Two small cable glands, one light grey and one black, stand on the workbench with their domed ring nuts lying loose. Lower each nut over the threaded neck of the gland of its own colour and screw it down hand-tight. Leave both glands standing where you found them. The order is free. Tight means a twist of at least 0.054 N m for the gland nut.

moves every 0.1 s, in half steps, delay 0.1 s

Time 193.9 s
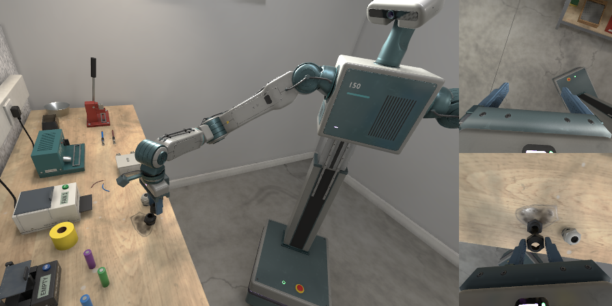C533 R454651387500600500434500575038e496612466 L697600333485596479434506575110e779517389

R481506484
R479510482
R484510487
R492510495
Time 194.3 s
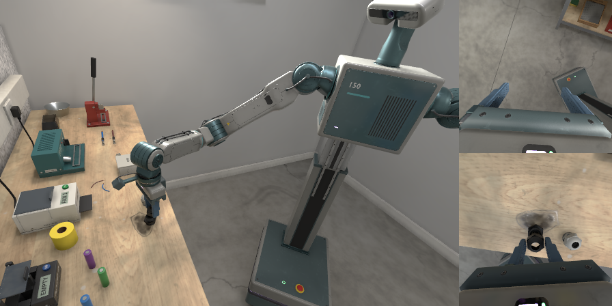C533 R452652385500600500434500575038e496613462 L697600333485597479434506575110e779517388

R497508499
R499504503
R501504502
R501504502
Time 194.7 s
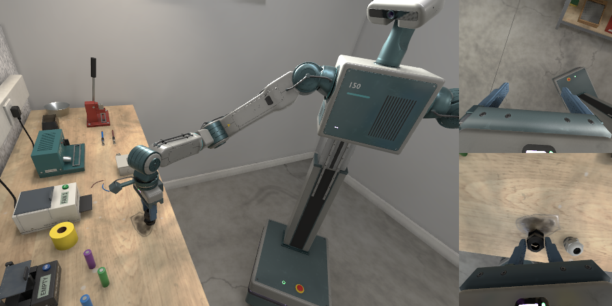C533 R450654384500600500434500575038e497614460 L697600333485597479434506575110e779517388

R501506502
hold
hold
hold
